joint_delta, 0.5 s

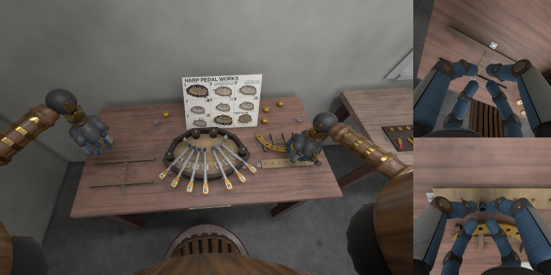R joints 90 61 -112 105 55 -79 -21, 499 -491 62, 0 0 -100, 71 71 0, 29, tips 0 -25 179, 24 0 179, 0 24 179, -24 0 179. L joints 80 65 -100 114 -116 92 19, 552 422 198, 0 0 -100, 96 -29 0, 27, tips 0 23 179, 23 0 179, 0 -23 178, -24 0 179. Torso joints 523. Base. Head -4 58. Camera 104 -6 933, 52 -4 -85, -8 -100 0

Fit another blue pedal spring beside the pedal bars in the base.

R503492494494490509502501t500500500i500500500m500499500r500500500 L500500500500500500500501t500499500i500500499m500500500r501500500 B500500500
